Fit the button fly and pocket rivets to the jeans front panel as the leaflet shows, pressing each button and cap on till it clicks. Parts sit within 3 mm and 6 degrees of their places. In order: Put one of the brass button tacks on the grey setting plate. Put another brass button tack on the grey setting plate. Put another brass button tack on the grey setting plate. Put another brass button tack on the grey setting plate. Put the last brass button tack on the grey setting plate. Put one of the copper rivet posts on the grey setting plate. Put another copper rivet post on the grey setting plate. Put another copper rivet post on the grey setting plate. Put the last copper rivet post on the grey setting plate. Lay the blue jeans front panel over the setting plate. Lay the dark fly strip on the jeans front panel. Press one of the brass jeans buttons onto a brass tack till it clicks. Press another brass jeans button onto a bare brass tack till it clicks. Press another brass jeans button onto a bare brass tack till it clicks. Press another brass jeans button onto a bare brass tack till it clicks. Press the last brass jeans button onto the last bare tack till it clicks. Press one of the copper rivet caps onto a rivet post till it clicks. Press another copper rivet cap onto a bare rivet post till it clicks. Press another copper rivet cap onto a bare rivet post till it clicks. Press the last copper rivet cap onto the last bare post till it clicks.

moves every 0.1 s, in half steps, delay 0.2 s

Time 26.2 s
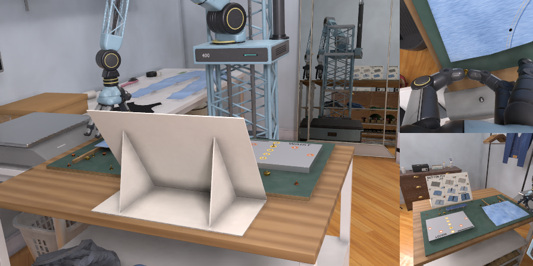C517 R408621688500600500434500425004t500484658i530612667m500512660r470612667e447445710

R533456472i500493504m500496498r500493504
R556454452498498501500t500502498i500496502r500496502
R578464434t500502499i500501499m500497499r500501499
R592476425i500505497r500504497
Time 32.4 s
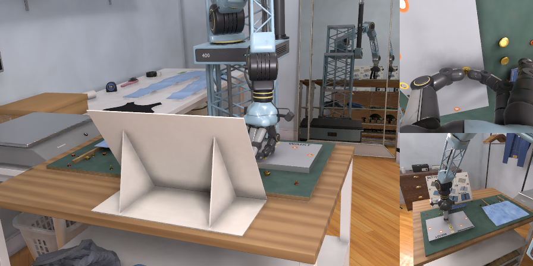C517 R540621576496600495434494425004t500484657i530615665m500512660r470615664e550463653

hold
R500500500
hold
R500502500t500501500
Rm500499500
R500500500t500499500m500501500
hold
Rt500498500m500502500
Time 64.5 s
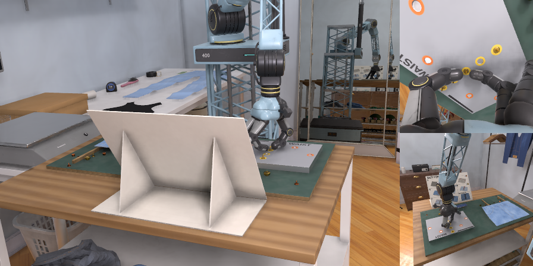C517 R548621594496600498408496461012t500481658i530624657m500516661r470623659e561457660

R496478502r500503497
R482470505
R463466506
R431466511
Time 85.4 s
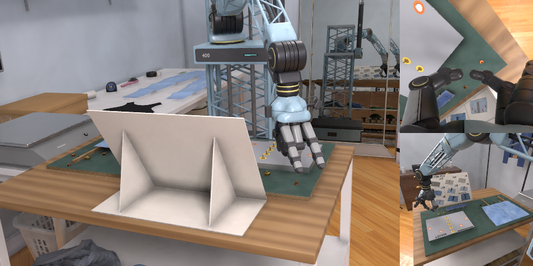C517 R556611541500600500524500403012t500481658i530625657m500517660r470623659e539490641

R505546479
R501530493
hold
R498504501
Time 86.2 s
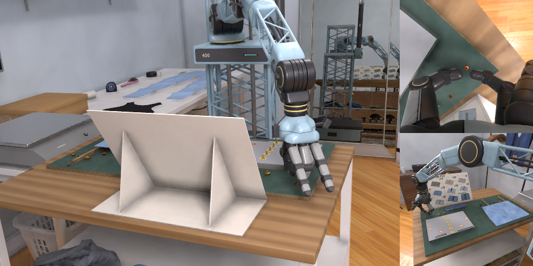C517 R558621533500600500523500403012t500481658i530625657m500517660r470623659e541504638

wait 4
R500502500
R500506500
R499510498
R499510498
R500512500
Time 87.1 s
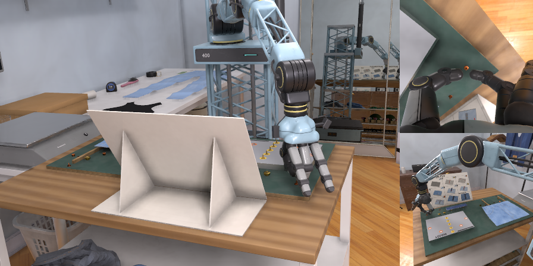C517 R558622533500600500523500403012t500481658i530625657m500517660r470623659e541505637

R500512500
R500512500
R500510500
R500508500
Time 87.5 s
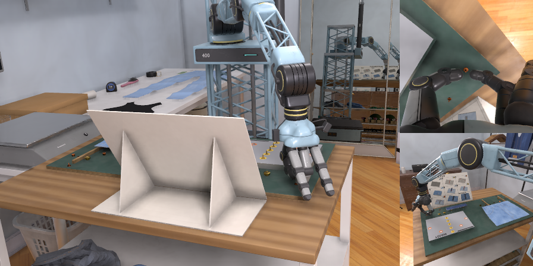C517 R558625533500600500523500403012t500481658i530625657m500517660r470623659e541507637

R500508500
R498508501
R498508501
R500500500
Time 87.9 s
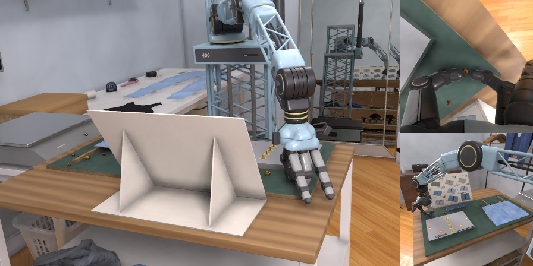C517 R558627533500600500523500403012t500481658i530625657m500517660r470623659e541508637

hold
hold
hold
R498500501
hold
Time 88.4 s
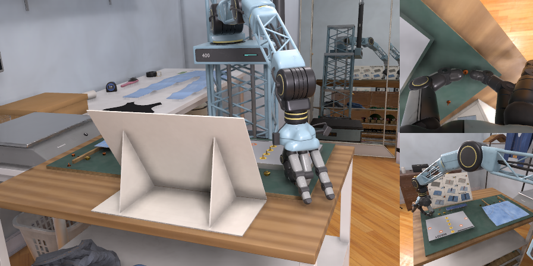C517 R558627533500600500523500403012t500481658i530625657m500517660r470623659e541508637

hold
Rm500499500
Rt500503500m500496500r500502498
Rt500505500m500495500
R500496500m500495500
R500490500t500504500m500495500
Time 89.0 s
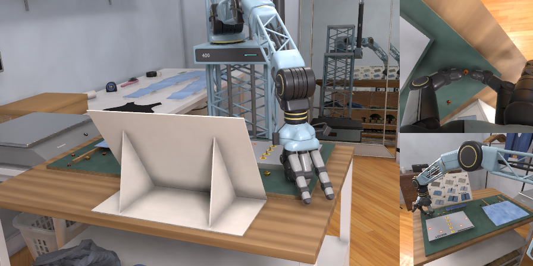C517 R558627533500600500523500403009t500482658i530625657m500515660r470623659e541508637

R500480500t500499500m500499499
R500474500t500501499i500499501m500496497r500501499
R499476503t500503497i500494505m500493495r500497503
R499490503i500492507r500493506
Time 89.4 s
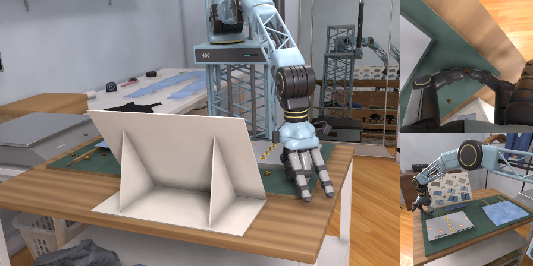C517 R558624533500600500523499403004t500484658i530625657m500512661r470622659e541505637

Rt500505497i500492506m500493497r500491507
Ri500492506r500491507
R500498500i500492506r500493505
Ri500492505
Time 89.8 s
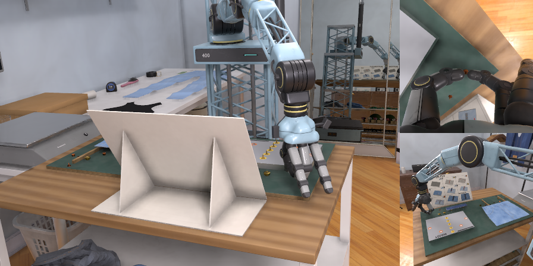C517 R558622533500600500523500403004t500484658i530616664m500512660r470614666e541504637

Ri500492505r500497502
R500498500i500493504r500497502
Ri500493504
hold
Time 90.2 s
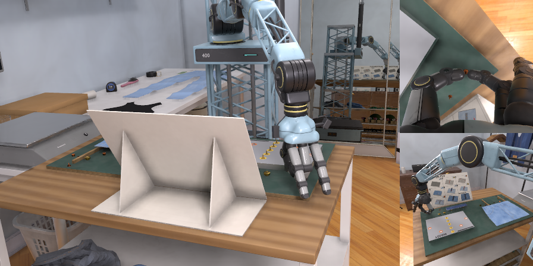C517 R558622533500600500523500403004t500484658i530606671m500512660r470609670e541504637

Ri500495502
hold
R498496501501502502500t500504498i500496502m500494497
R496474509t500503498m500495497
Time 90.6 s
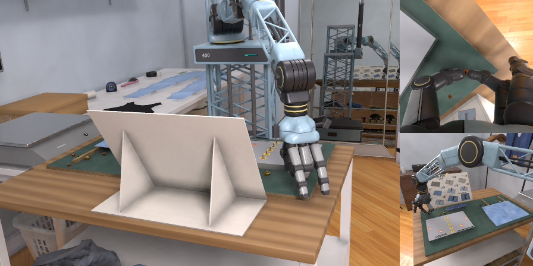C517 R558622533500600500523500403004t500484658i530598675m500512660r470607671e541504637

R490454519i500501500m500496498r500502498
R477446542499500498500t500502499i500505497r500504497
R464458562499502498500i500508496m500497498
R457470577499504498500i500509495r500501499
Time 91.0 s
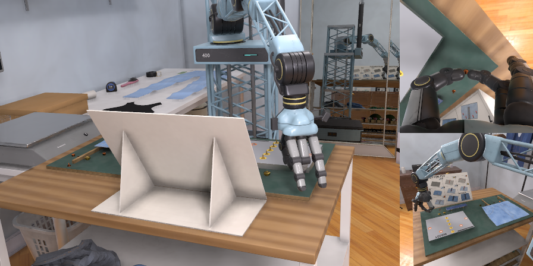C517 R555614537500600500522500402004t500484658i530599675m500512660r470608670e539493640

R451484591500506500500i500508495r500501499
R444494600500506500500i500506496
R439498609498504501500i500505496m500498499r500503498
R435498618498504501500t500501499i500504497r500503498
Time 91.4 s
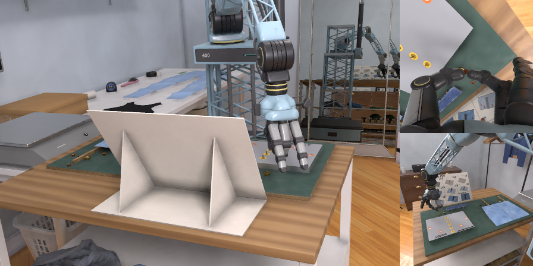C517 R545611555500600498519498402004t500484658i530609669m500512660r470610668e533470648

R433498623500506500500i500504498r500503498
R433498621499506498500i500503498
R432502619499506498500r500502498
R433506618500506500500i500501499
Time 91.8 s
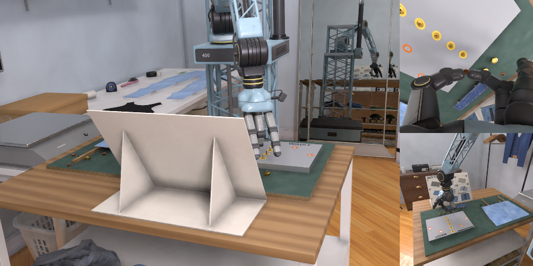C517 R531610579500600495515495401004t500484658i530614666m500512660r470613666e526453658

R443514602500506500500
R456524580r500501499
R470530550503504501500
R486528525503502501500
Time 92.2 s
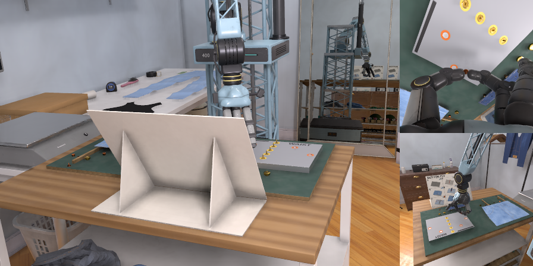C517 R519613601501600493511493401004t500484658i530615665m500512660r470614665e518444665

R496520509
R497512504
hold
hold
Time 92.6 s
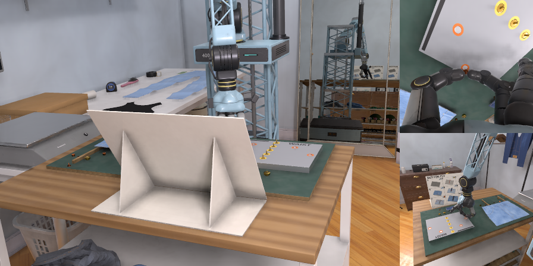C517 R517617604500600495510495401004t500484658i530615665m500512660r470614665e517446663

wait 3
R500502500
R500506500
R497510499
R497512499
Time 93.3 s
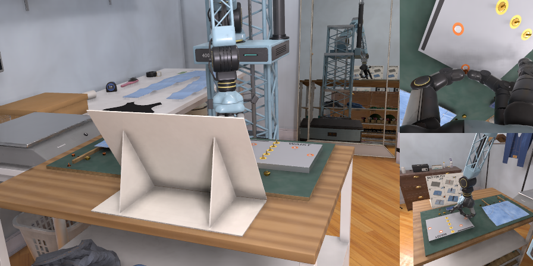C517 R517618604500600495510495401004t500484658i530615665m500512660r470614665e517447663

R498510501
R501510502
R501508502
R500508500
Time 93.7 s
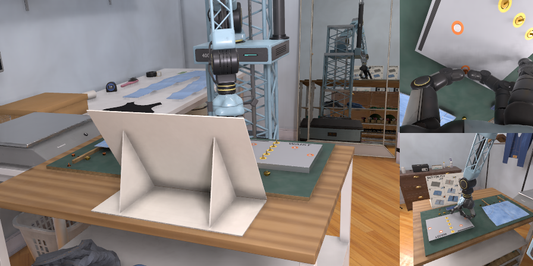C517 R517620604500600495510495401004t500484658i530615665m500512660r470614665e517448662

R500506500
R500506500
R500506500
R500500500
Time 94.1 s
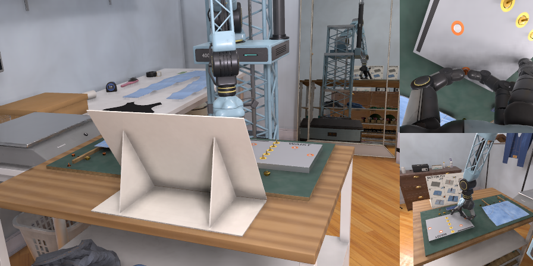C517 R517622604500600495510495401004t500484658i530615665m500512660r470614665e517449661

hold
hold
hold
hold
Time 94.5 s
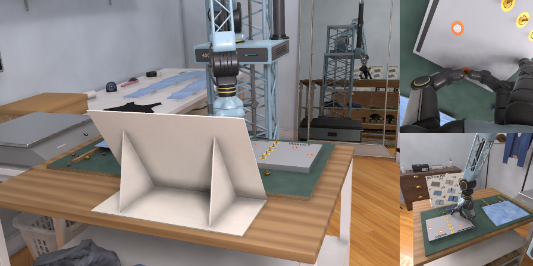C517 R517622604500600495510495401004t500484657i530615665m500512660r470614665e517449661

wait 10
Rm500499499
Rt500499500m500499500
Rm500501500
hold
Rt500498500m500502500
Rm500502500
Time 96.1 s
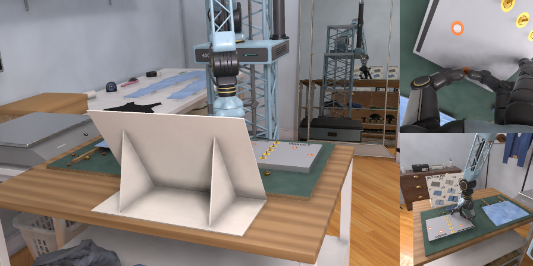C517 R517622604500600495510495401005t500484657i530615665m500512660r470614665e517449661

Rt500496500m500503500
hold
hold
Rt500498500
hold
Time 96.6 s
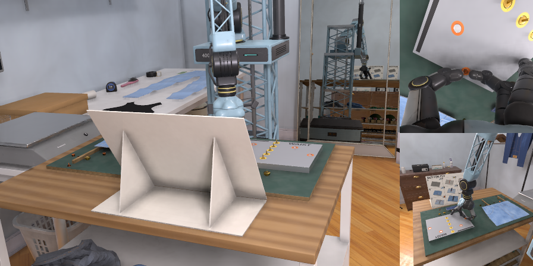C517 R517622604500600495510495401013t500480657i530615665m500516660r470614665e517449661

Rt500500501
hold
Rt500501500
Rt500501500
R500500500497500499500
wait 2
R500502500504500500500i500502499m500501500r500502499
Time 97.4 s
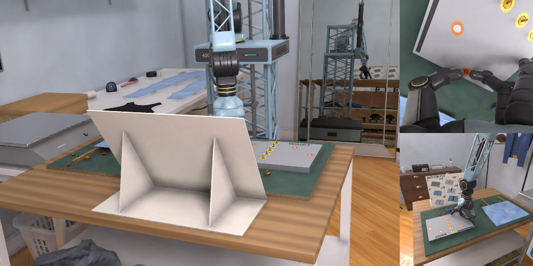C517 R517621604501600494510494401012t500480657i530615665m500516661r470614665e517449661

Rt500503501i500510492m500496500r500510492
Rt500504501m500494500
Rt500504501
Rt500504500m500494499
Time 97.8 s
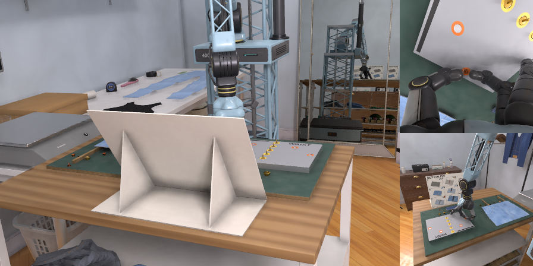C517 R517622604501600496510496401007t500483658i530622659m500513661r470622659e517449661

Rt500504500m500495499
Rt500504500
Rt500499500m500499500
Rt500500499i500496503m500497498r500498502
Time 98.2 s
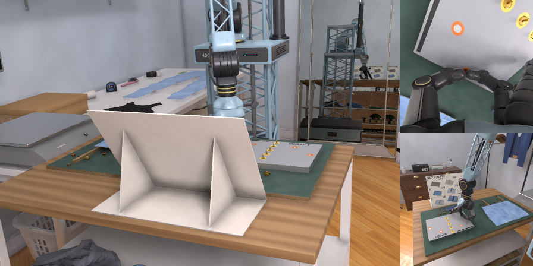C517 R517622604501600496510496401000t500487658i530625657m500509660r470624657e517449661

R498502501i500493506r500496504
Rt500501499i500493506m500496498r500495505
Rt500501500i500493506r500493506
Ri500494505m500497499r500493506
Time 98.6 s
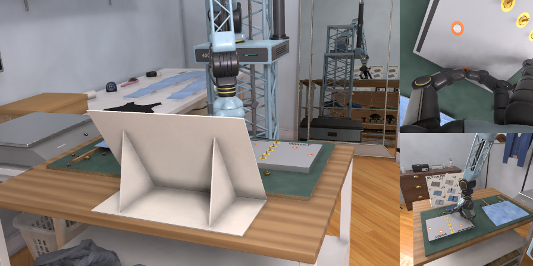C517 R517622604501600496510495401000t500486657i530619662m500508660r470621660e517450661

R498500501i500499501m500499500r500498501
Rt500500499i500504497m500501500r500504496
Rt500499500r500505496
Rr500505496
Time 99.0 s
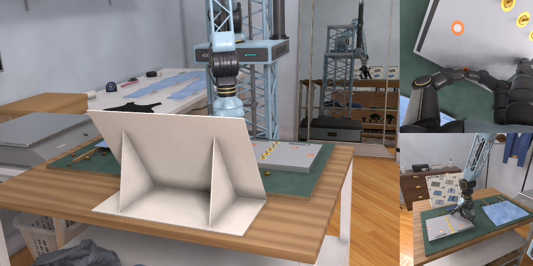C517 R517622604501600496510496401000t500486657i530616664m500508660r470615665e517450661

Rt500498500m500501500r500505496
Rt500498500i500501499m500502500
Rt500494500m500506500r500502498
Ri500504496m500507500r500502498
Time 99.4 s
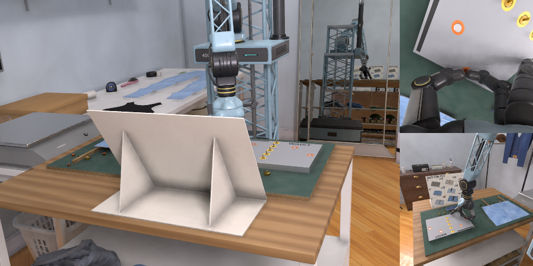C517 R517622604501600496510495401002t500485657i530619662m500510660r470621661e517450661

Rt500494501i500505496r500503497
Ri500506494r500505496
Ri500504497
Rt500497502i500505496r500504496
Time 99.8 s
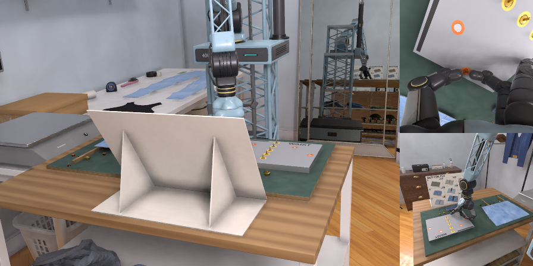C517 R517622604501600496510496401013t500479657i530620662m500516660r470620661e517450661

hold
Rt500498502i500503497
hold
Ri500503497
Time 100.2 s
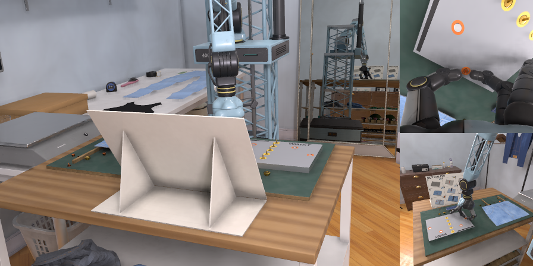C517 R517622604501600496510496401015t500478658i530622660m500517660r470624657e517449661

hold
R500500500t500499501i500504496
R500494500
R500488500i500504496
R500482500t500501500i500503497
R491474500500498500500t500503500
R475464500500496500500
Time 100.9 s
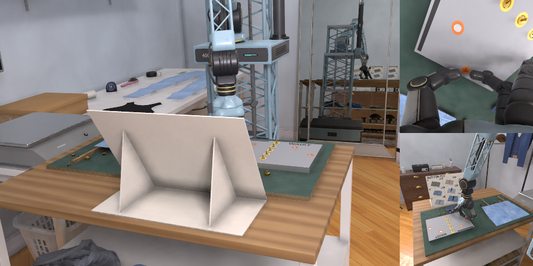C517 R517620604501600496510495401015t500478658i530622660m500517660r470624657e517448662

R445462499502492499500
R414468500503484501500i500503497
R387478496503478501500
R373486494500476500500
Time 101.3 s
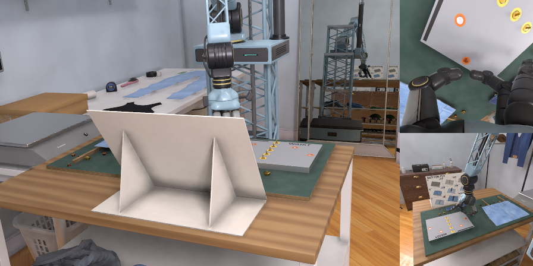C517 R510613604501600496515496401013t500480658i530621660m500517660r470624657e509444667

R367492495502476499500t500501499i500503497
R364498495502474499500
R367500495501474502500i500503497
R367500495501476502500i500503497
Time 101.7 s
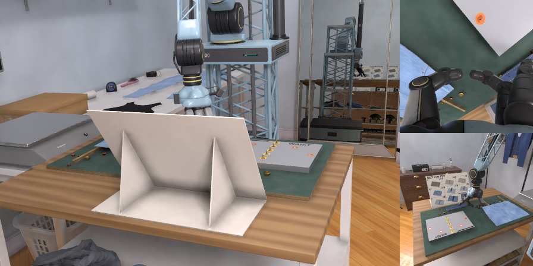C517 R483610603501600498532497405012t500481658i530619662m500517660r470624657e489447671

R367500495501476502500i500503497
R367502495500476500500i500503497
R367500495500476500500i500503497
R367498495501476502500
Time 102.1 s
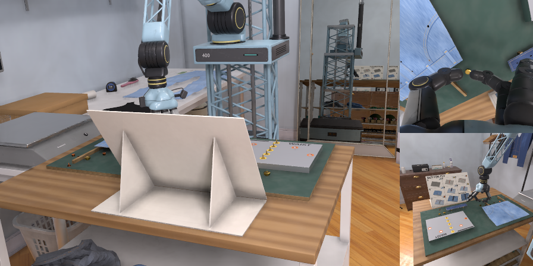C517 R456611602501600499549498413012t500481658i530617663m500517660r470624657e471453675

R367500495501476502500i500505496
R367500495499476503500i500506495
R365500496499476503500
R367500495499476503500i500505496
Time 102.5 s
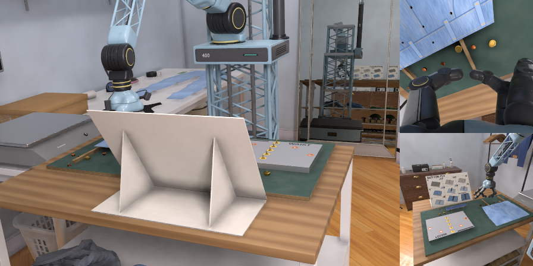C517 R428610600501600500564499423012t500481658i530617664m500517660r470624657e455463680

R368508494501476502500i500505496
R369518496501476502500i500505496
R385530495499478503500i500504496
R410540497499484503500
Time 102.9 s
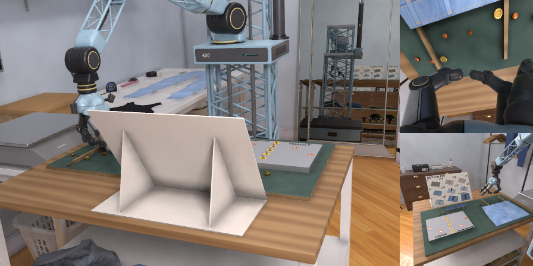C517 R400611599501600501577500436012t500481658i530622660m500517660r470624657e442477683

R441544499499490503500i500503497
R471538497i500503497
R489526497
hold
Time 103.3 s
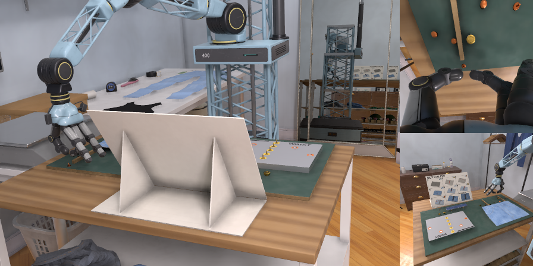C517 R383619599501600501583500445012t500481658i530621660m500517660r470624657e436491683

hold
Ri500503497
hold
hold
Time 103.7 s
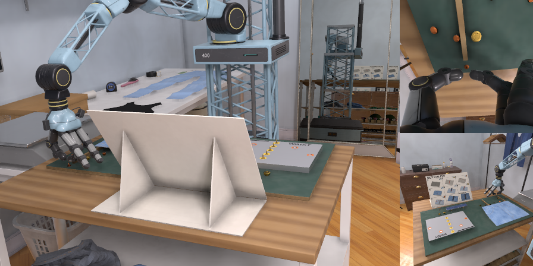C517 R383622599500600500583500445012t500481658i530620661m500517660r470624657e436492682

R503502501i500503497
R503506501
R503510501i500503497
R503512501i500503497
R503512501i500503497
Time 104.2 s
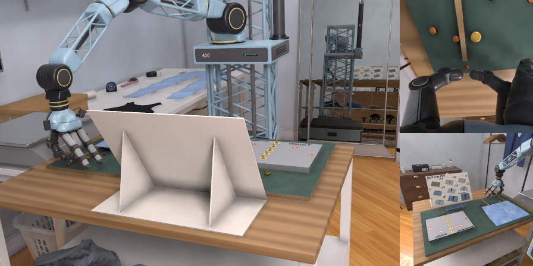C517 R383622599500600500583500444012t500481658i530618663m500517660r470624657e436493682

R500512500
R500510500i500505496
R500510500
R500508500i500506495
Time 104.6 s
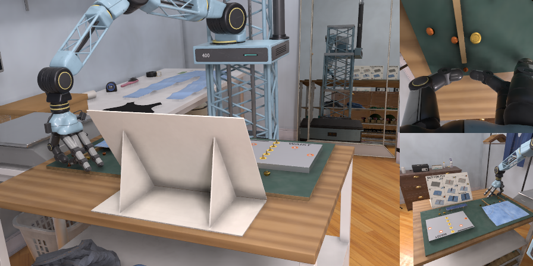C517 R383625599500600500583500444012t500481658i530616665m500517660r470624657e436494682

R500508500i500505496
R500508500
R500508500
R500498500i500503497
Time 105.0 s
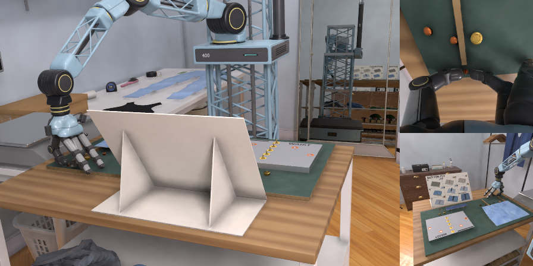C517 R383627599500600500583500444012t500481657i530622659m500517660r470624657e436495681

Rt500500501i500502498m500500501
hold
hold
R500500500
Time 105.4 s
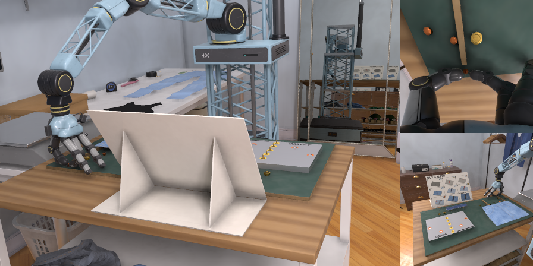C517 R383627599500600500583500444012t500481658i530625657m500517660r470624657e436495681

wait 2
R500502500
Rt500503500m500496500
Rt500505500m500495500
R500498500m500495500
R500490500t500504500m500495500
R500480500t500499500m500499500
